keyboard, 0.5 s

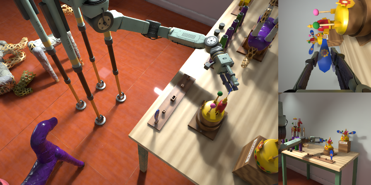R 404 719 503, 20 5 -98, 7 100 7, 35. Base. Camera 882, -2 84 55, 100 2 0

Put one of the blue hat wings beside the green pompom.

> a4 f1 s4 i1 l1 x2
